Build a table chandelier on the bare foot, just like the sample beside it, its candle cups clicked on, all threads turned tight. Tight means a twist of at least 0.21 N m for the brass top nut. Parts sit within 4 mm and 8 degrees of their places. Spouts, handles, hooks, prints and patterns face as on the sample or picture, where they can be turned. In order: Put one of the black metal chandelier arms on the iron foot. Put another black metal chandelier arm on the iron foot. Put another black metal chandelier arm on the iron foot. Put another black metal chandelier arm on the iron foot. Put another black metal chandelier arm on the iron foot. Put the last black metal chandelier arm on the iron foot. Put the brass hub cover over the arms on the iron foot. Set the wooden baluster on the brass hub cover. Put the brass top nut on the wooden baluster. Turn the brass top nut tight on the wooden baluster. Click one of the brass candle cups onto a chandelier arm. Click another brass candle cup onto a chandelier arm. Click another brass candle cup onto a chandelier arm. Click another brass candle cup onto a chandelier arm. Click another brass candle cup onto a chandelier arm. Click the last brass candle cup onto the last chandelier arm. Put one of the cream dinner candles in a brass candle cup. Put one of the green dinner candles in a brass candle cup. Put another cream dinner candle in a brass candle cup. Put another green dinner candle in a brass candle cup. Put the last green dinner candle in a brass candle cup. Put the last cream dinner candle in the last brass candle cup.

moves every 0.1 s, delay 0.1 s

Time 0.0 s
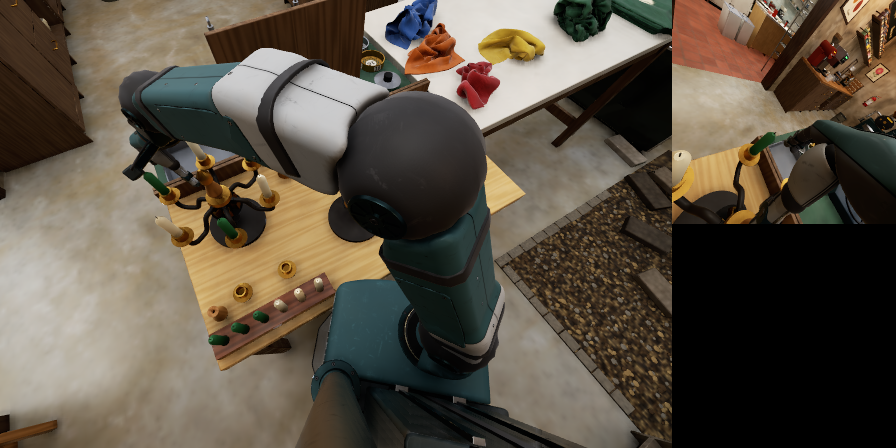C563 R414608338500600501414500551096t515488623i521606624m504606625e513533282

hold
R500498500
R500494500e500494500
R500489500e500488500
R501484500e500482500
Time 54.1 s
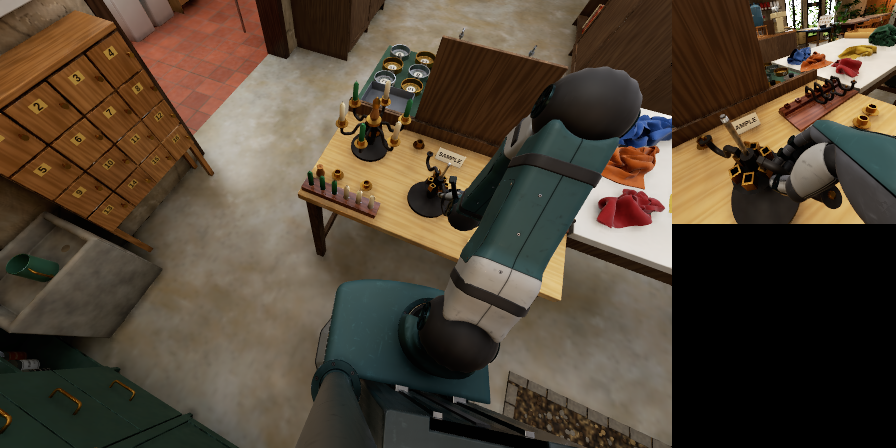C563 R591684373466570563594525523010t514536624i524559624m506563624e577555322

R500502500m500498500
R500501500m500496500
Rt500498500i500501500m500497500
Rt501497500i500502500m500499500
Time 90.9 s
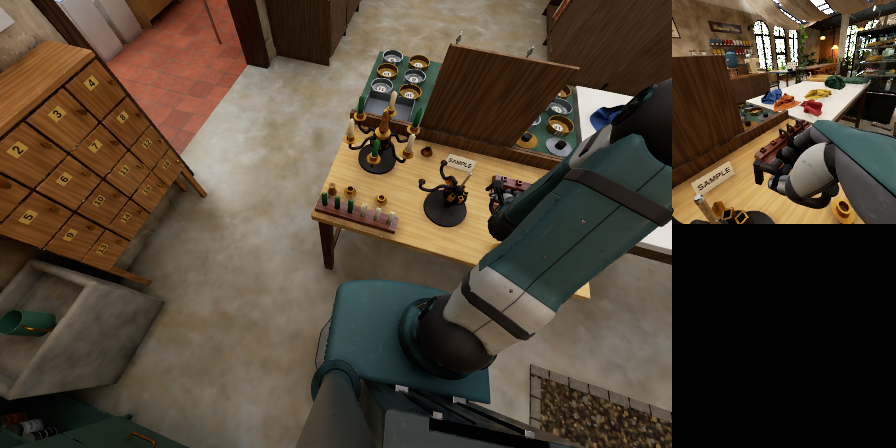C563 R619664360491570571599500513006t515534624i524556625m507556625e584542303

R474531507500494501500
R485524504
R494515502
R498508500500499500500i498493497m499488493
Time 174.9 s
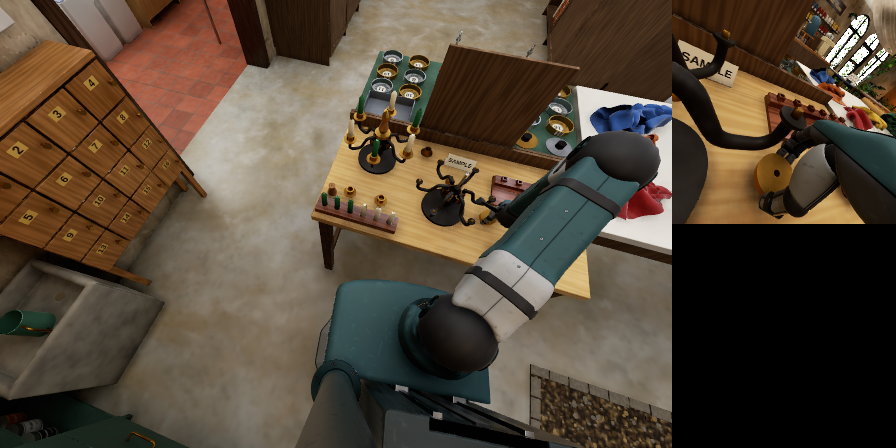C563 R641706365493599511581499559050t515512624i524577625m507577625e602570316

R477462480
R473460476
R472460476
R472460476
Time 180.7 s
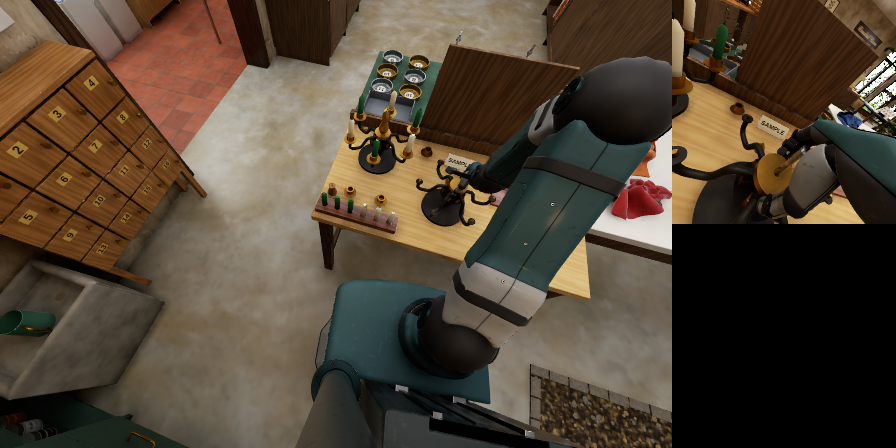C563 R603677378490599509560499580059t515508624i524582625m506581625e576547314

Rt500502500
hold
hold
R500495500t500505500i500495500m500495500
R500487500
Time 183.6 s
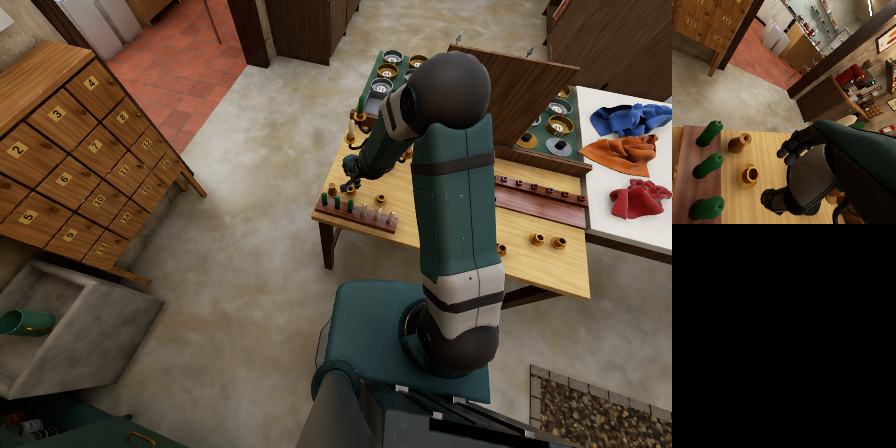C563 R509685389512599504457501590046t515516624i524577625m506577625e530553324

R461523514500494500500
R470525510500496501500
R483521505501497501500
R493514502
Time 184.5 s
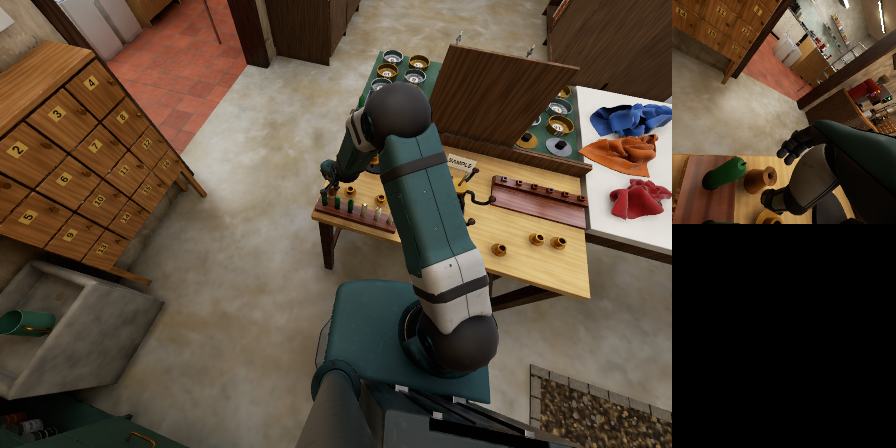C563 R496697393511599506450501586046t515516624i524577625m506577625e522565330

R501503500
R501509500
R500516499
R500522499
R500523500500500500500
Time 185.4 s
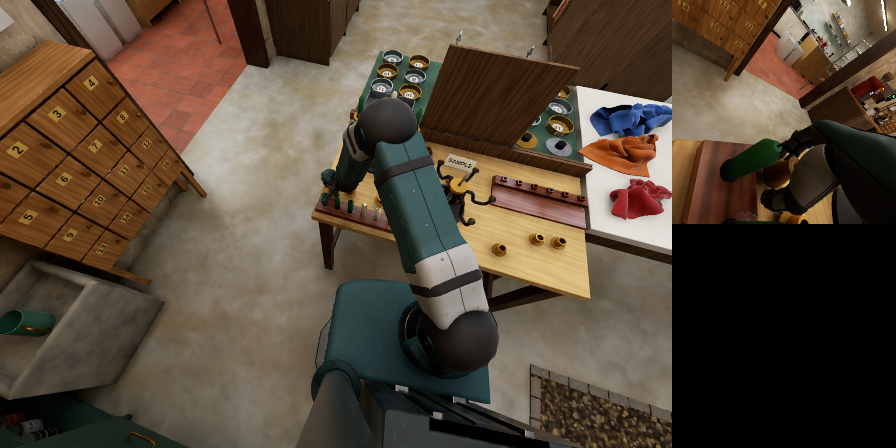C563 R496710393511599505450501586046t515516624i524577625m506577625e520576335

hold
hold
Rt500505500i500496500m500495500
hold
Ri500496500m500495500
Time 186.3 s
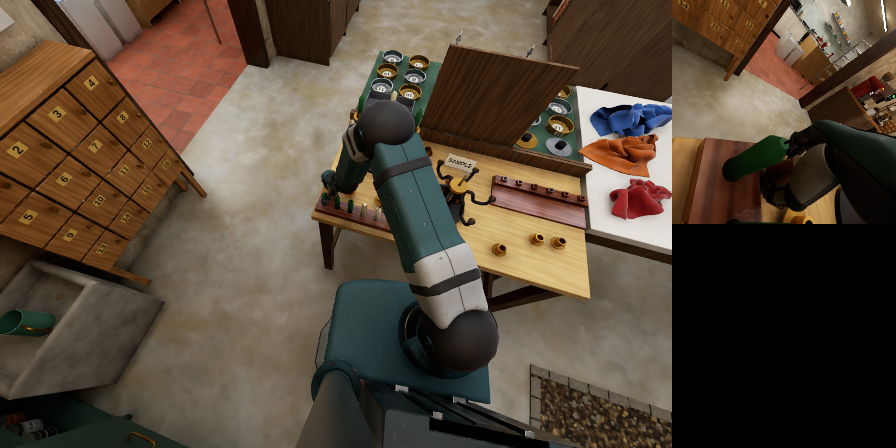C563 R496711393511599505450501586031t515523624i524570625m506569625e520577335

Rt500504500i500496500m500495500
Rt500499500i500496500m500501500
Rt500503499i499500500m500499499
Rt500509498i500499499m500497498
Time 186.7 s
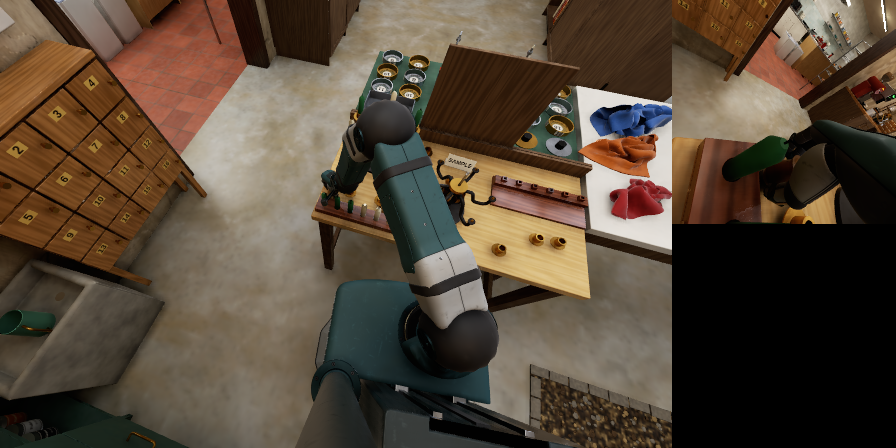C563 R496711393511599505450501586028t515523625i524567625m506566625e520577335

Rt501513497i500497499m500494498
Rt501509498m500496499
Rm500495499
Ri499495499
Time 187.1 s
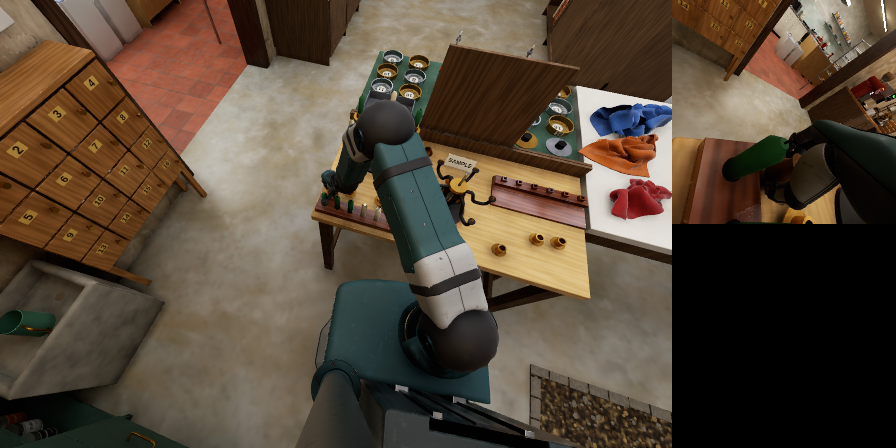C563 R496711393511599505450501586026t516526624i524568625m506566625e520577335

Rt500508498
Rt500509498
R500499500
R500494500t500510498
R501487499m500495498
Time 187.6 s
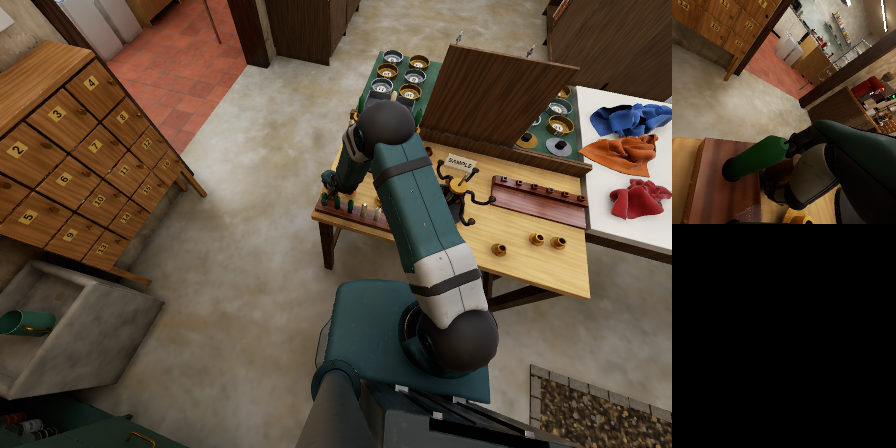C563 R496710393511599505450501586026t516526624i524567625m506566625e520576335

R504477498
R510469497500502500500
R522466492500504500500t501511498i499495499
R535468487500506500500
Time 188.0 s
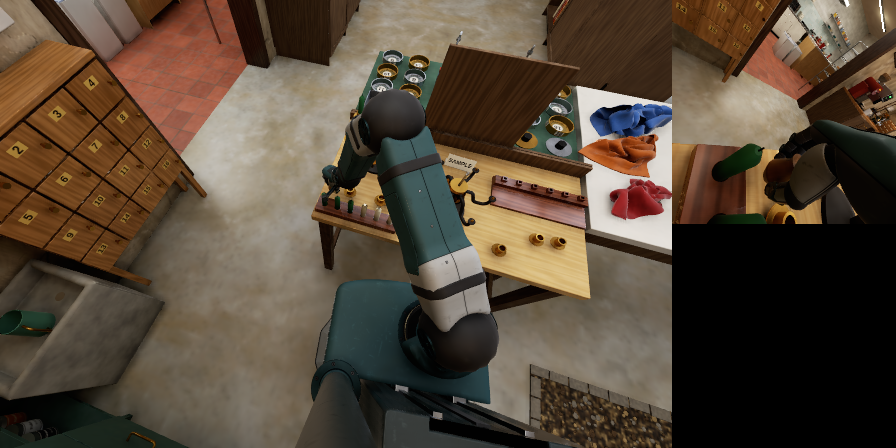C563 R498701392511599505451501587026t515526624i524567625m507566625e523568332

R543472485500508500500t501512497m499494498
R547475484500509500500i499494499
R548477483500509500500
R549478484500510500500
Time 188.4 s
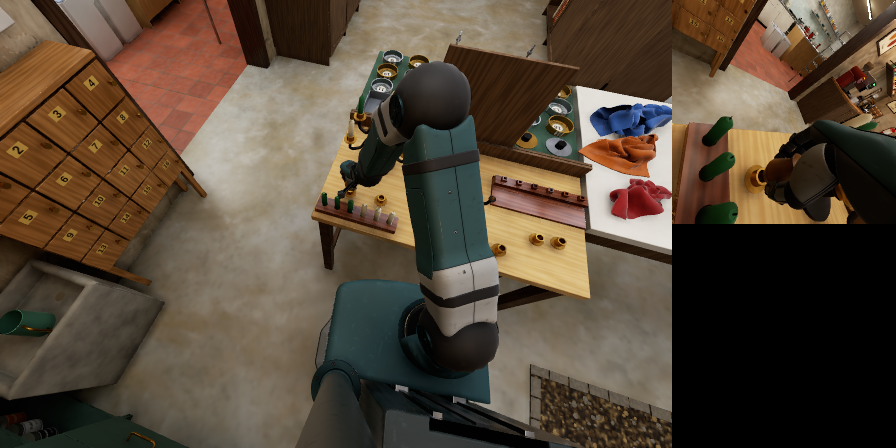C563 R517687385511599505462500593025t516526624i523568625m506566625e535552324

R550478486499511500500
R550478487499511500500
R551478489500511499500
R552478491500512499500
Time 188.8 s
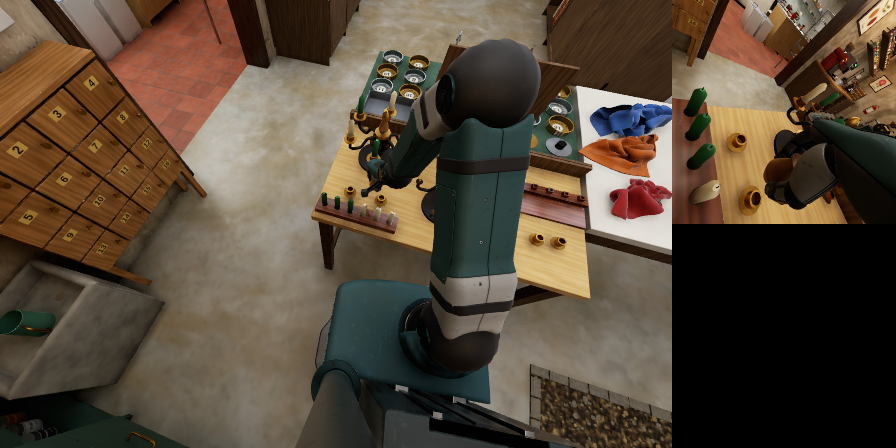C563 R538677379511599503478500598025t516526624i523567626m506566625e546542316

R552478493500512500500
R552478495500512500500
R553477498500512500500
R554477499500512500500
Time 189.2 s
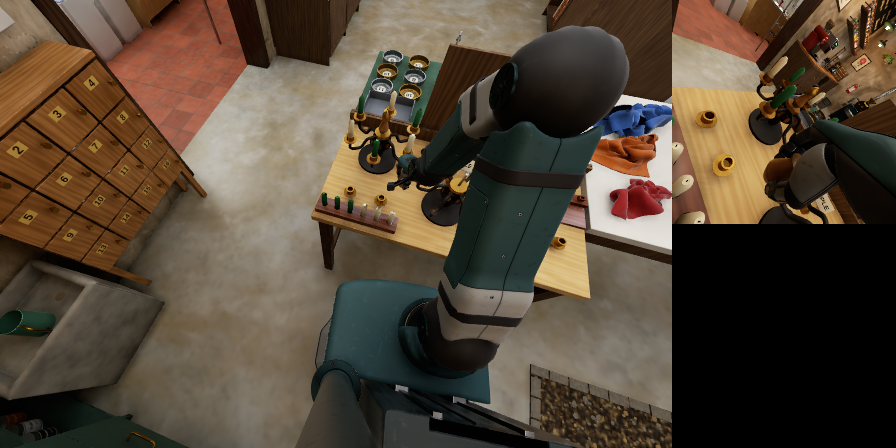C563 R559668376511599501496499600025t516526624i523567626m506565625e555536307

R554478501500512499500
R553478502500512500500
R553477503500511500500
R552478503500510499500
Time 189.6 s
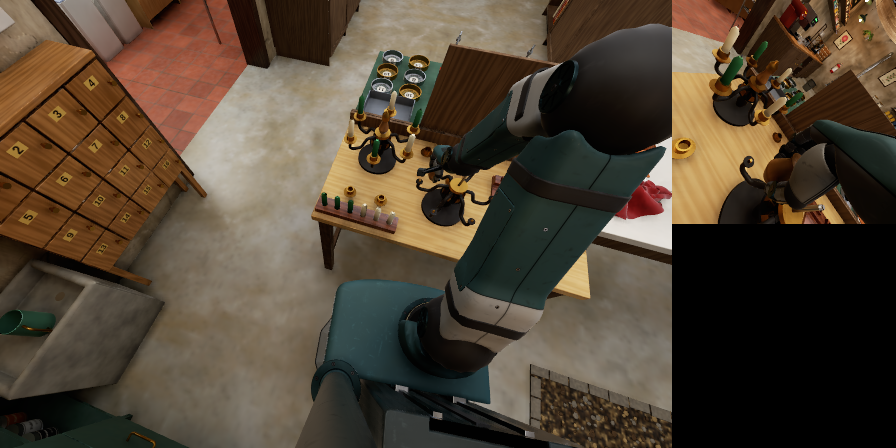C563 R581658377511599499515499599025t516526624i523567626m506565625e562533300

R548482502500509499500
R541487501500508500500
R528495501500505500500
R516502500500503499500t500511497
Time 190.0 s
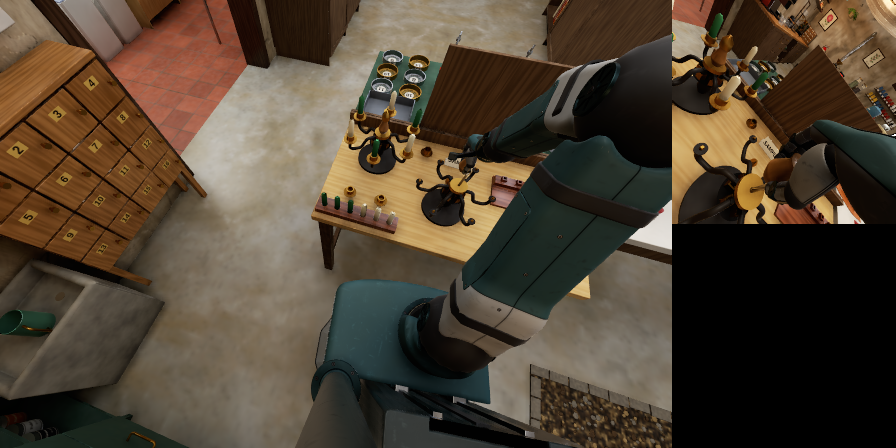C563 R600651379511599498528499596025t516526624i523567626m506565625e566533298

hold
R502501500
R501500500
hold
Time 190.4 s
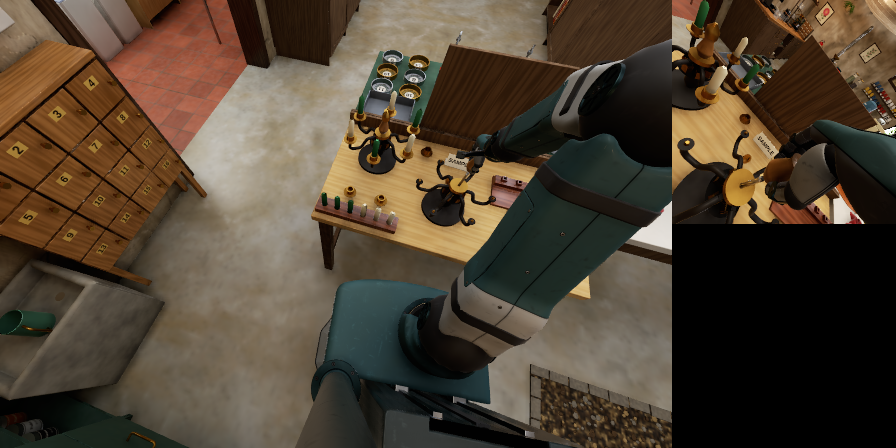C563 R602652379511599497529499596025t515526624i523567625m506565625e567533299

hold
hold
hold
R499504499501502501500
R499508499502503501500
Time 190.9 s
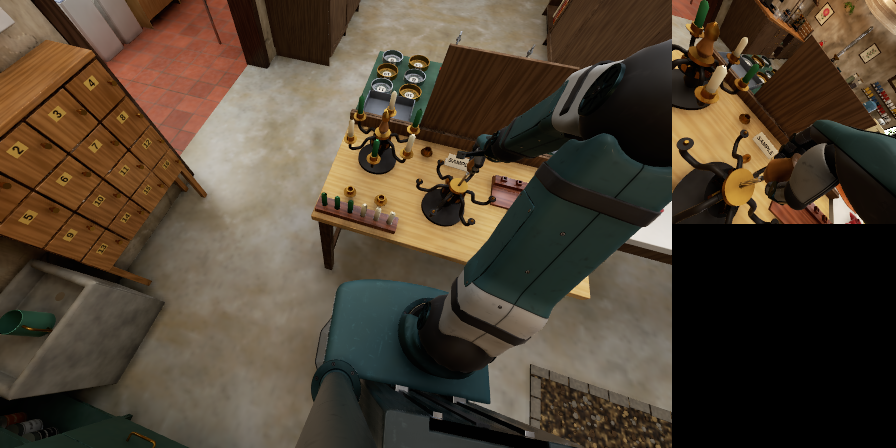C563 R603652379511599498529499596025t515526624i523567625m506565625e567533299

R500511499502502501500
R500512499501502501500
R499508499
hold
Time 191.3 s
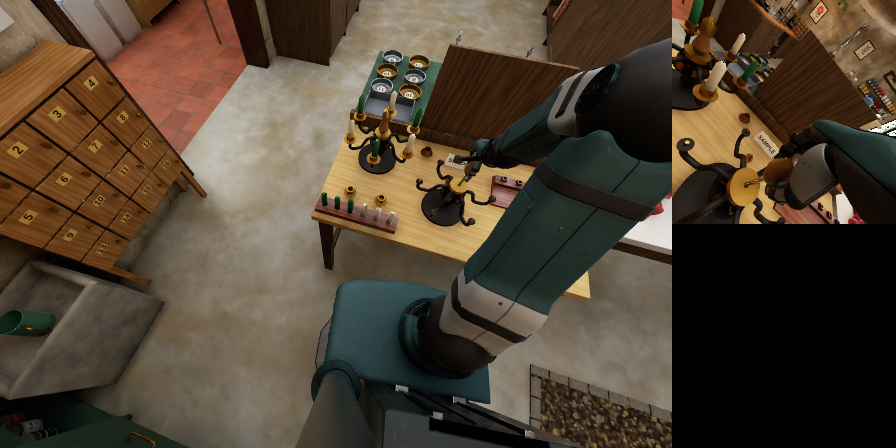C563 R602657378509600499532497595025t515526624i523567625m506565625e568535301

hold
hold
R501504500
R501510500
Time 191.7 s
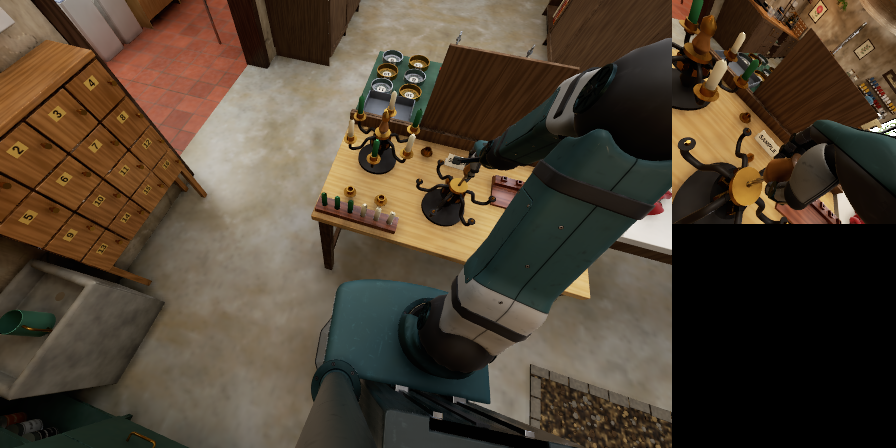C563 R602657378509600500532497595025t515526624i523567625m506565625e568535302

R500518500
R500524500
R500526500
R500523500
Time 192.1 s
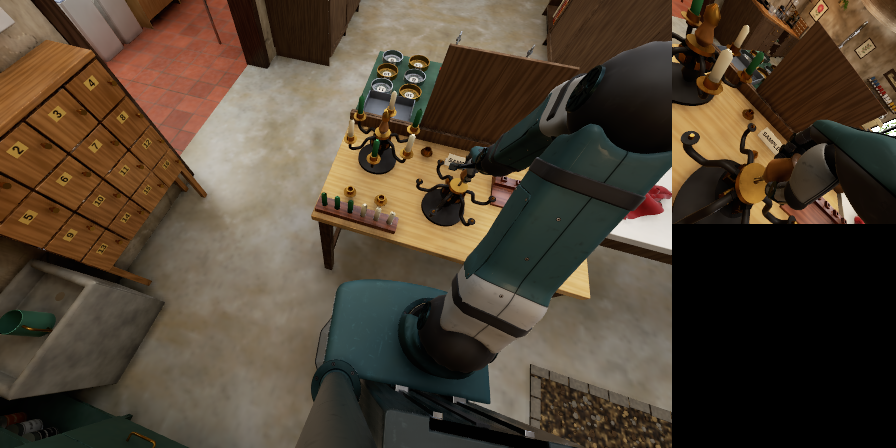C563 R602666378509600499532498595025t515526624i523567625m506565625e572540308

R500517500
R500510500
R500505500
hold
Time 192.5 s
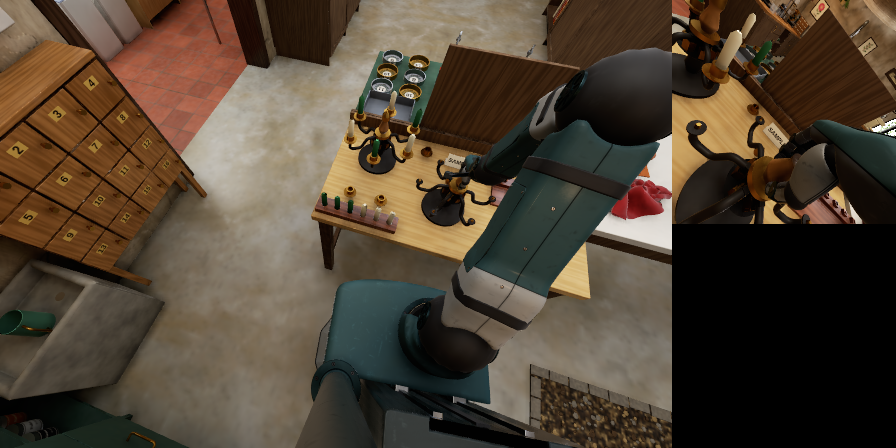C563 R602672378509600499532497595025t515526624i523567625m506565625e573543311

hold
Rt500505499i500497499m500497499
Rt501500500i500499500m500499500
Rt500498500i500502500m500502500
R500500500t500496500i500505500m500504500
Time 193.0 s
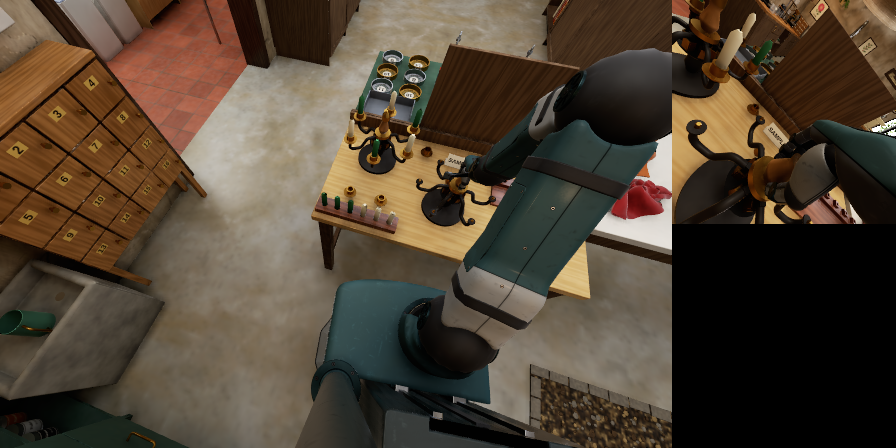C563 R602672378509600500532497595027t515525624i524568626m506566625e573543312

R500494500m500504500
R500486500t500498500m500504500
R499474500m500503500
R500465500
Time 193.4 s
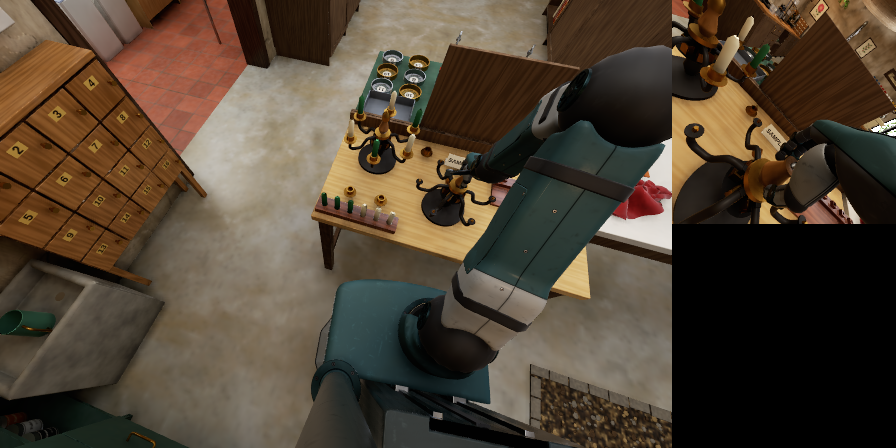C563 R602666378509600500532497595035t515522624i524572625m506571625e571540307

R501464502499500500500
R503469506498500501500m501501500
R507482518497500501500
R512495530497499501500
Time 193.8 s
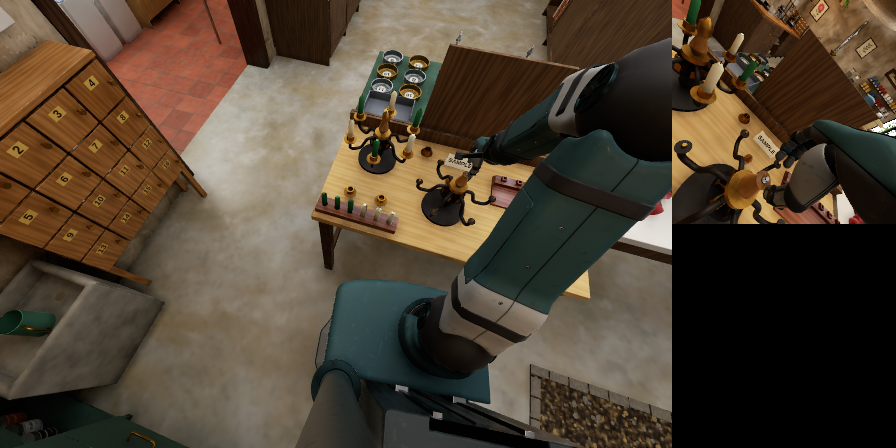C563 R604653382508600497532500595036t515522624i524572625m506572625e569535302

R516507539496499502500
R518517544495499502500
R517529541495499502500
R514539534495499502500
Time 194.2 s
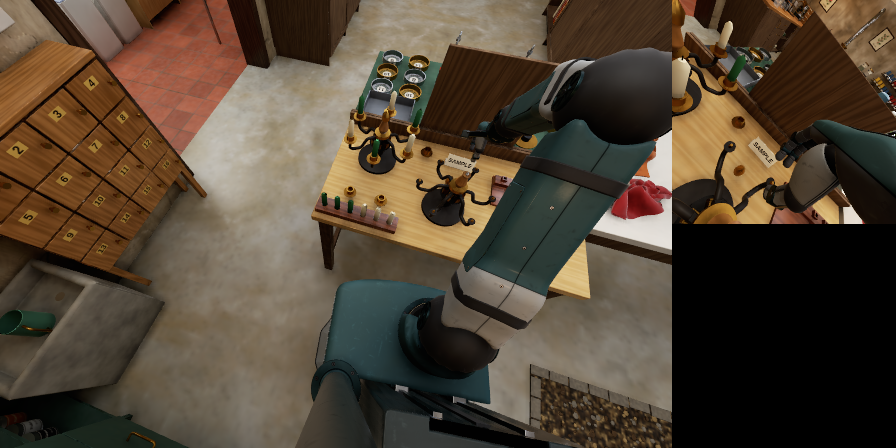C563 R611660399505599490531508595036t515522624i524572625m507573625e575548316

R510546525495499502500
R507551518496499502500
R505553513496499502500
R504553509496500502500
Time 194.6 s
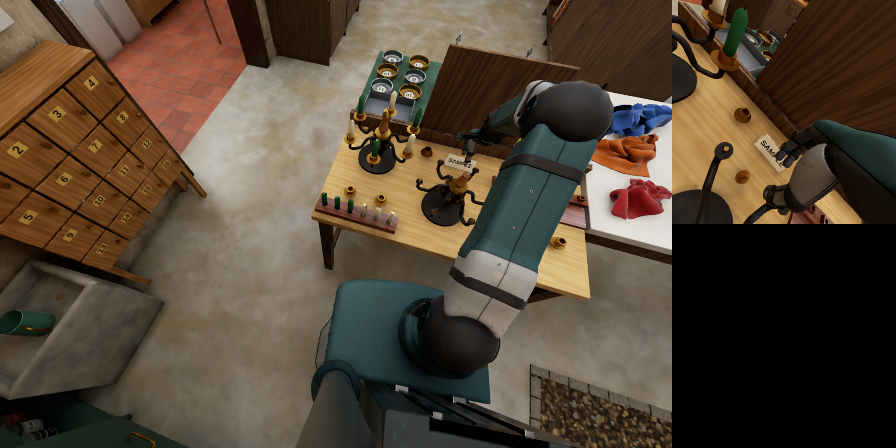C563 R614682408502598481529517594036t515522624i524572625m507573625e580567329

R503549505496500502500
R501542502497499501500
R500530501498499501500
R500518500
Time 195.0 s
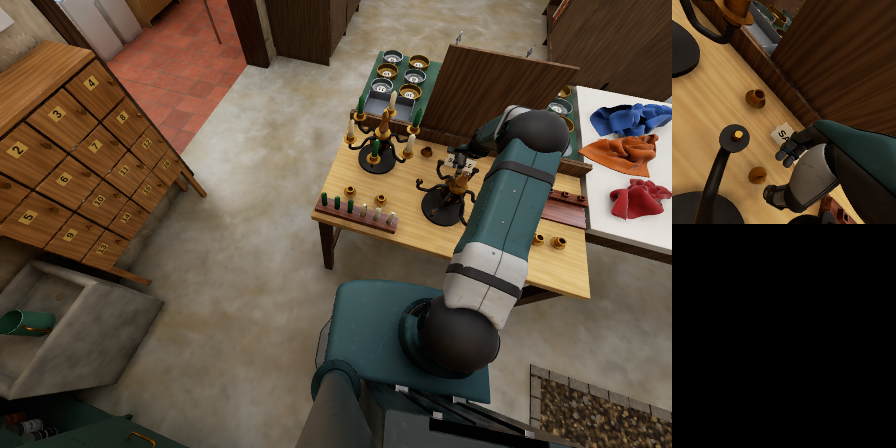C563 R614700409500597476528523593036t515522624i524572625m507573625e583582335

R500508500
R500502500500500500500
hold
hold
hold
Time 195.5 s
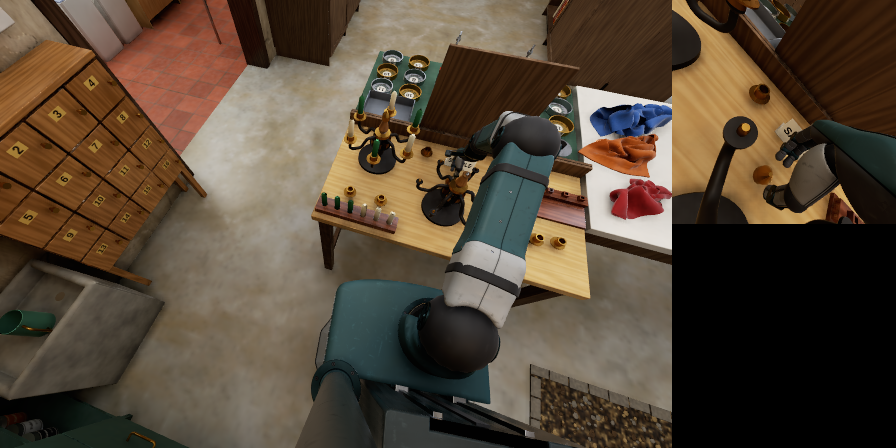C563 R614702409500597475528524593036t515522624i524572625m507573625e583584335

R500504500
R500510500
R500517500
R500521499
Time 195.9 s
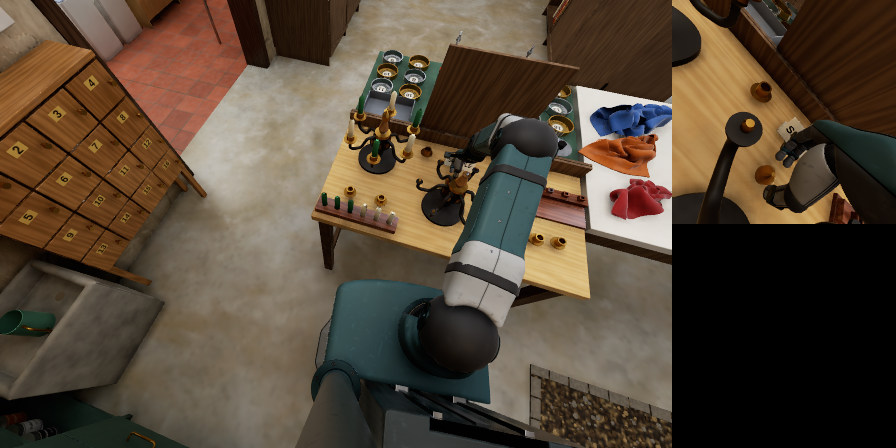C563 R614706409500597475528524593036t515522624i524572625m507573625e583588336

R500518499
R500512499
R500505500
hold
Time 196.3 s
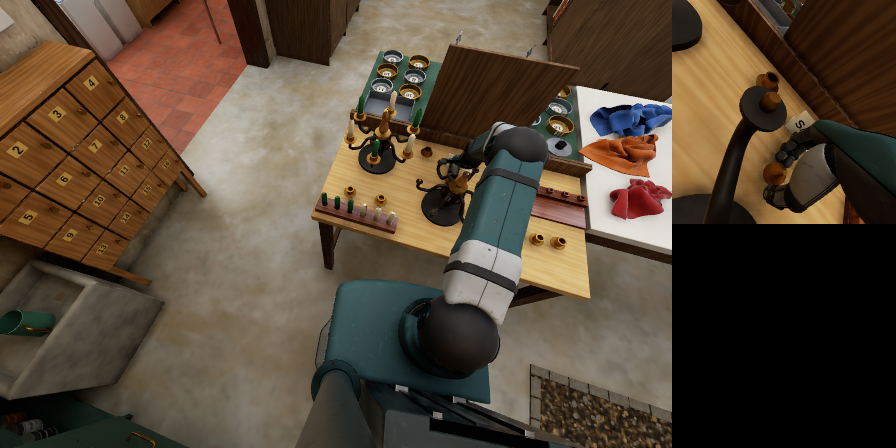C563 R614712409500597475528524593036t515522624i524572625m507573625e584592337

hold
Rt500504500i500496500m500495500
hold
Rt500504500i500496500m500495500
Rt500503500i500496500m500495500
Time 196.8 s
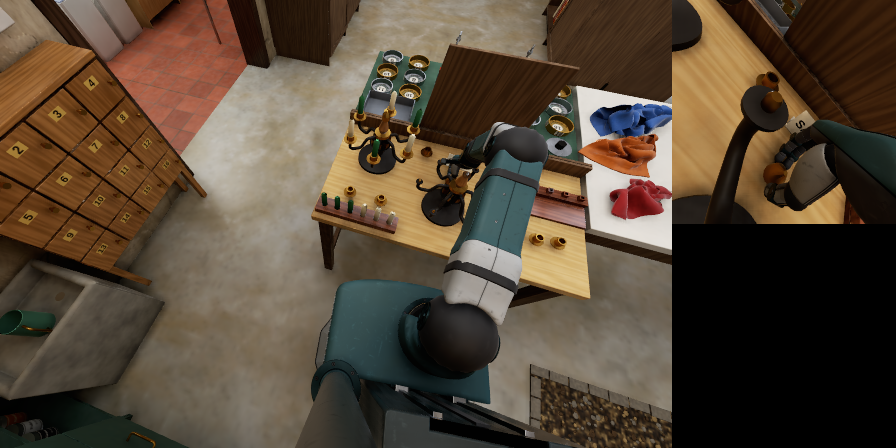C563 R614712409500597475528524593028t515525624i524568625m507568625e584592337

Rt500498500i500496500m500495500
Ri500501500m500495500
Rt500501500i501500500m500499500
Rt501508499i500498499m500498499
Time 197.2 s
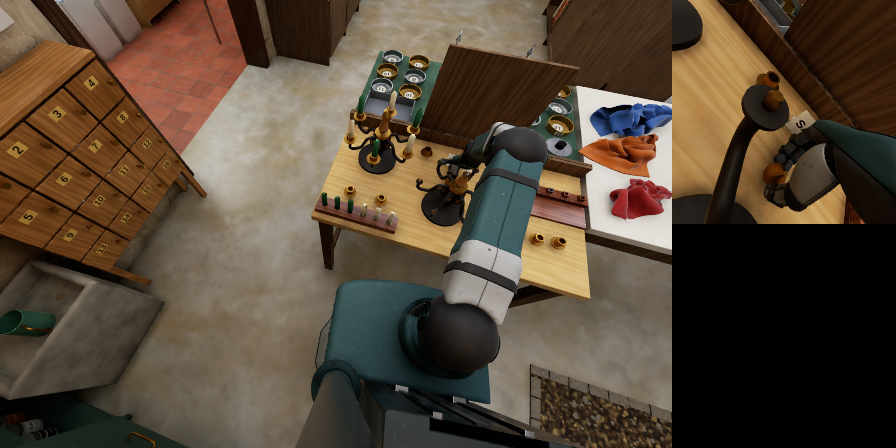C563 R614712409500597475528524593027t515523624i524566625m507563626e584592337

R500500500t501513498i499495499m499496498
Rt500507499i499497500m499497499
Rt500507498i499496499m500496498
Rt500508498
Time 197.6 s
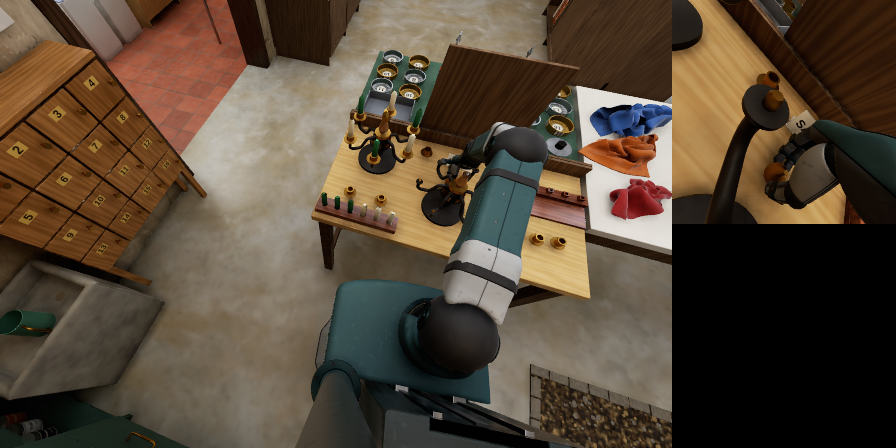C563 R614712409500597475528524593023t515526624i523565625m506563625e584592337

Rt500509498i500495499m500495498
Rt500510498
hold
R500497500m500495498
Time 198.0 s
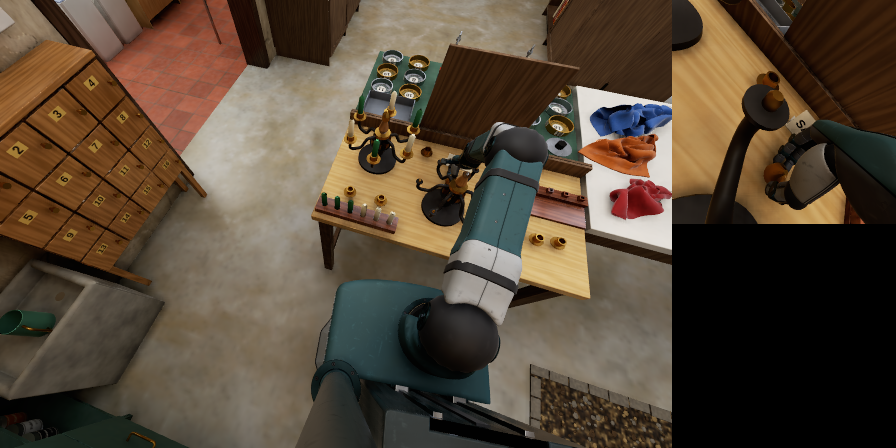C563 R614712409500597475528524593022t515527624i524564625m506563625e584592337

R500492500
R500483500
R500473500
R500462500t501510498i499495498m500494498
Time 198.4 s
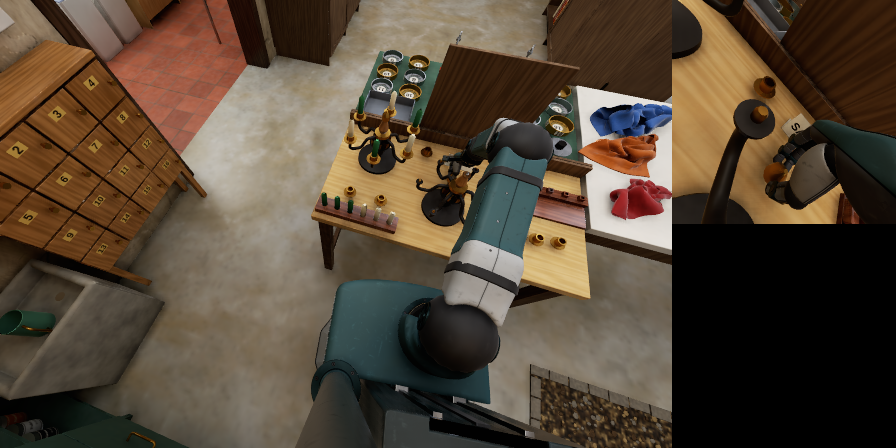C563 R614707409500597475528524593022t515527624i524564625m506563625e583589336

R500455499t501512497i499494498
R499451497500501500500t501513497i498493498m500493497
R498448495t501514496m499492497
R497447493
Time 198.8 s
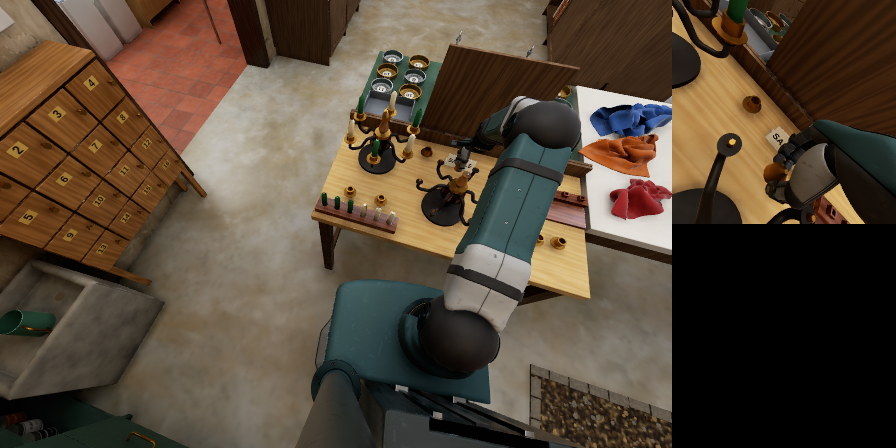C563 R614684408500597476528523593021t515527624i524564625m506563625e581570330

R496448489
R494451483500501501500
R491454477
R488461469
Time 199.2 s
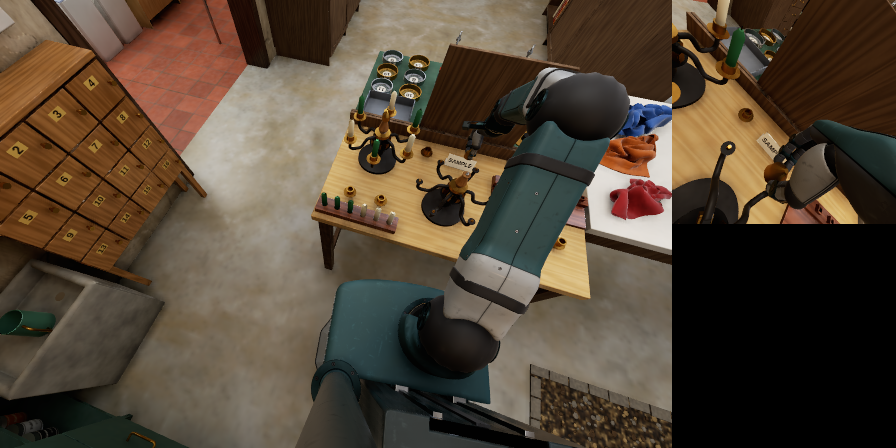C563 R611662401499597477529523593021t515528624i523565625m506563625e576553320

R485471461499501500500
R484480459
R485486463500501501500
R489493472
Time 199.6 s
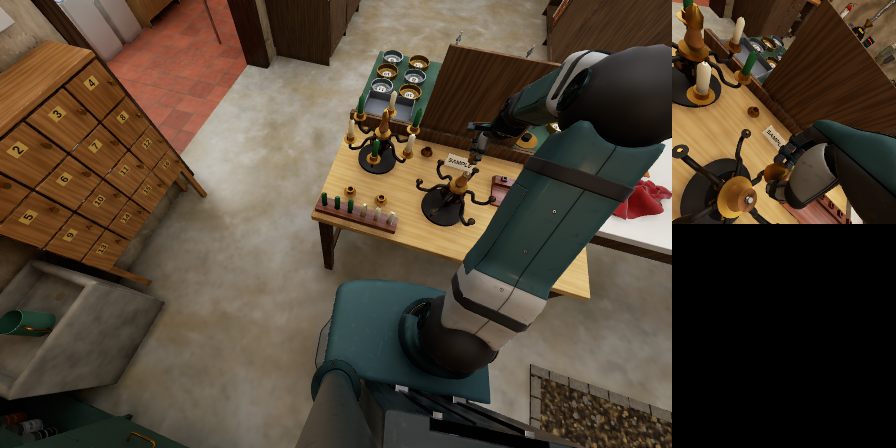C563 R605652384499597477531522593021t515528624i523565625m506563625e571539307

R493501483
R497505492499500500500
hold
hold
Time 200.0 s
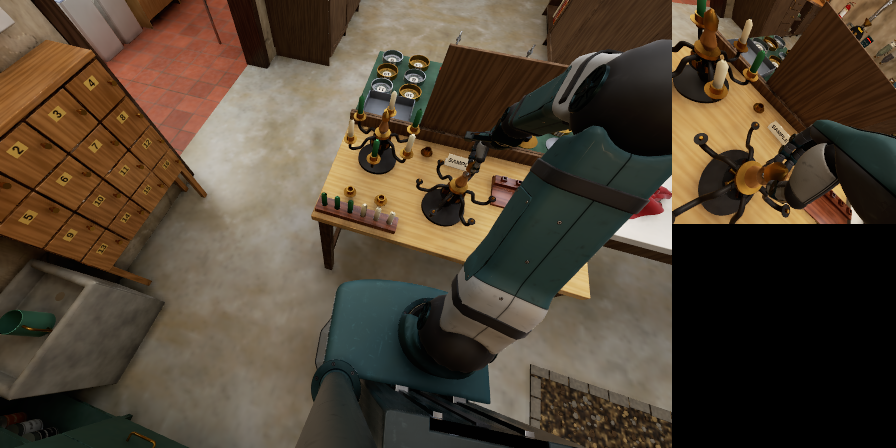C563 R603653379499597477531523592021t515528624i523565625m506563625e569537304

hold
Rt500513497i499492498
hold
hold
hold
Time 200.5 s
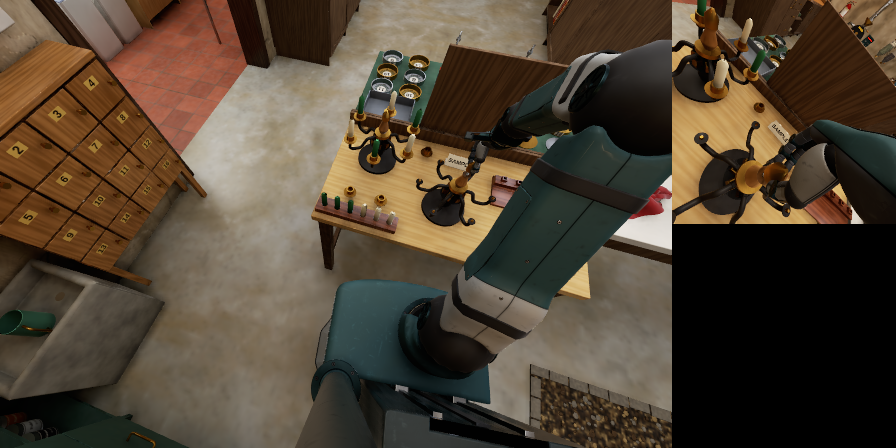C563 R603653379499597476531523592021t514528624i524564625m506563625e570537304

R500501500501501500500
R500502499502502500500
R499505498503502499500
R499507498504502499500
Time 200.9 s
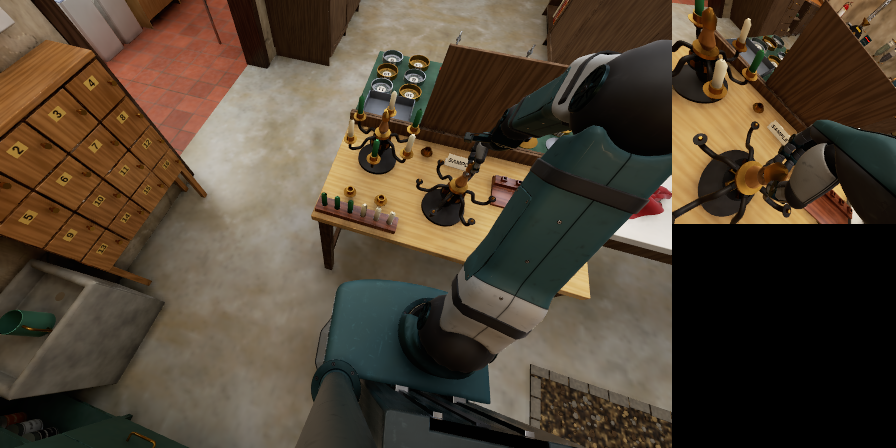C563 R603654379499598478532521592021t514528624i524564625m506563625e570537304

R499508499503502499500
R500507499502501500500
R500504500501501500500
hold
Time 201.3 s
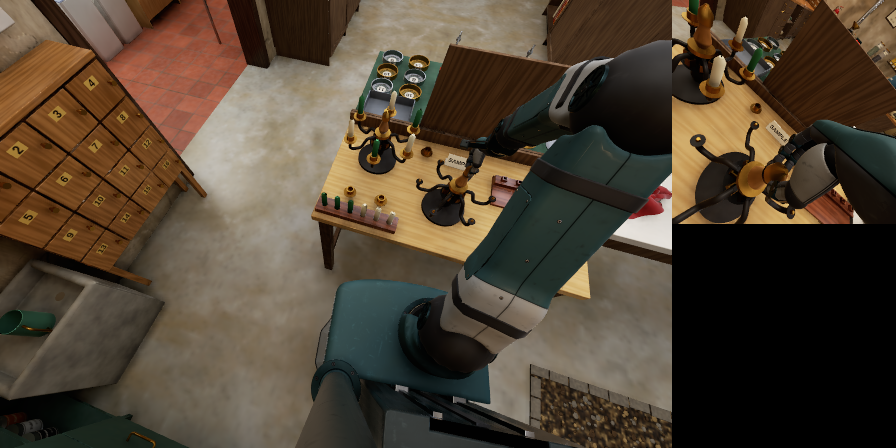C563 R603657379499598482535517592021t514527624i524564625m506563625e570537304

hold
Rt500507499i500496499m500497499
Rt501500500i500501500m500500501
Rt500498500i500502500m500502500
Rt500496500i500504500m500504500
Rt500495500i500506500m500508500
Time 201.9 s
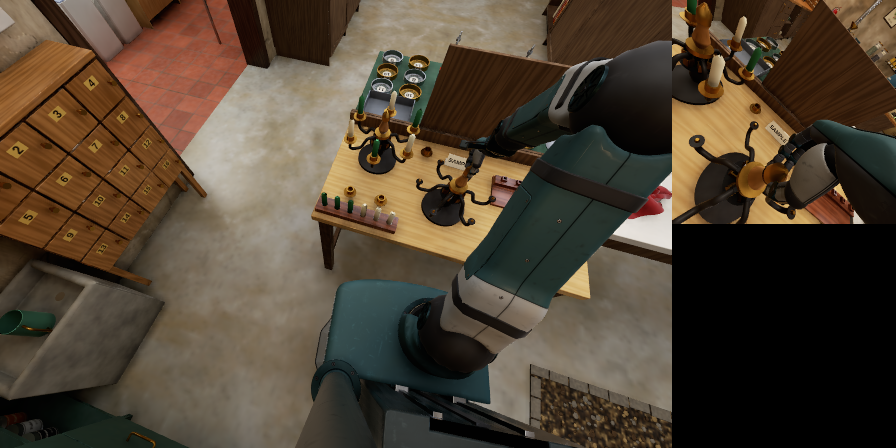C563 R603657379499598483535517592025t514525624i524566625m506564625e570537304

Rt501497500i500506500m500507500
Rt501499500i500503500
Rm501501500
R500500500499498499500
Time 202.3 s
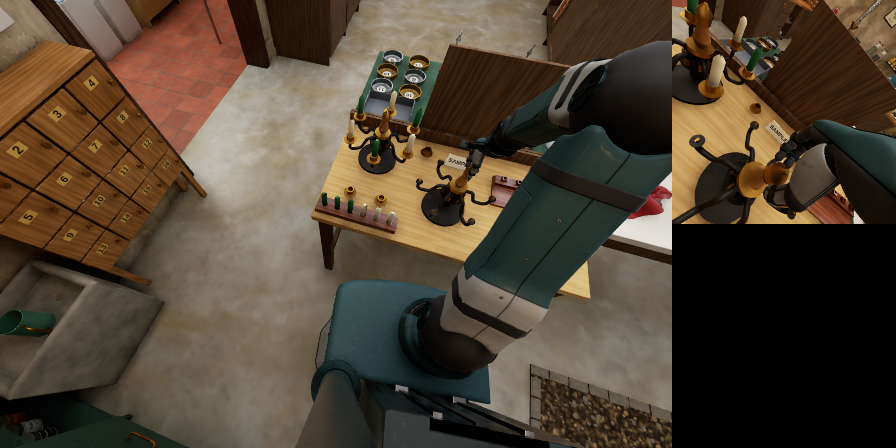C563 R602657379499598483535517592035t515522624i524571625m506572625e570537305

R500500501496494499500
R499501502491486497500
R498501503487477496500
R497501503483469496500
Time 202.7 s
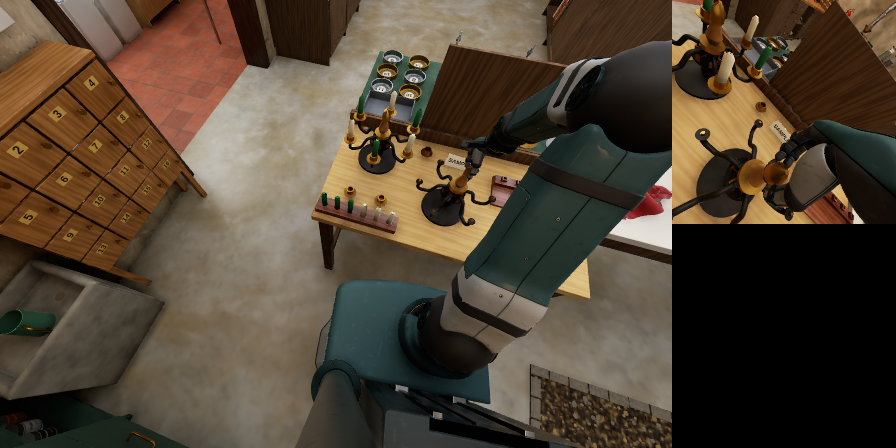C563 R602657379505596474521525595034t515522624i524571625m507571626e570539307

R497501503480462497500
R497502502480457498500
R497501501484454498500
R497501499488452498500
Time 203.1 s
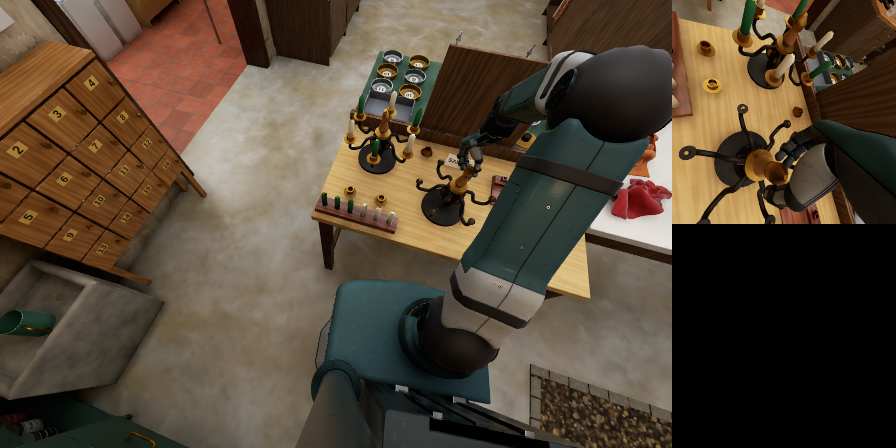C564 R602658379532585459468551580034t515522624i524571625m507571626e571545314

R497500497493452497500
R497500495495451497500
R498500495496451497500
R500500495496451498500
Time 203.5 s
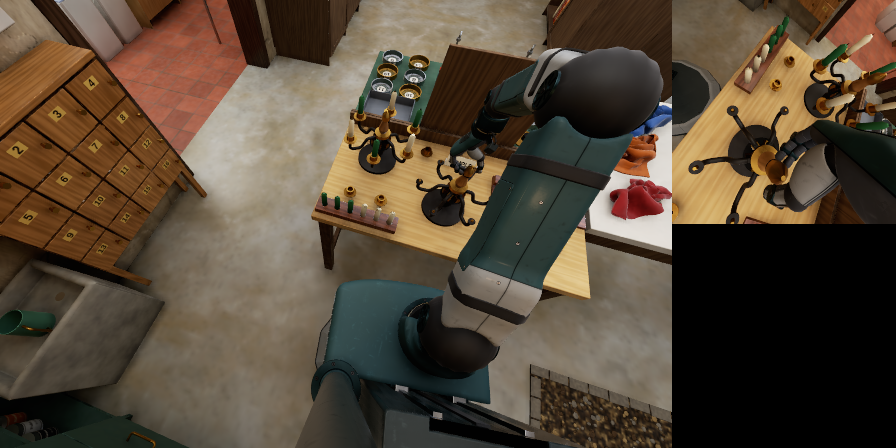C563 R602657379558580484427560533035t515522624i524572625m507572626e569544315

R501500495496450498500
R501500495496450499500
R502500495496451499500
R503500495497455500500
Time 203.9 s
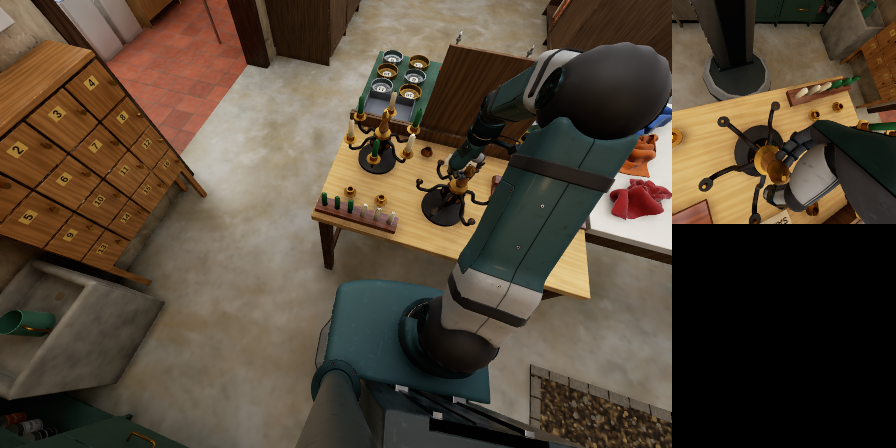C563 R602657378557578525427562472035t515522624i524572625m507572626e568542312

R503500496498460500500m500499499
R502500498498469500500
R502499499499480500500
R501500500499489500500
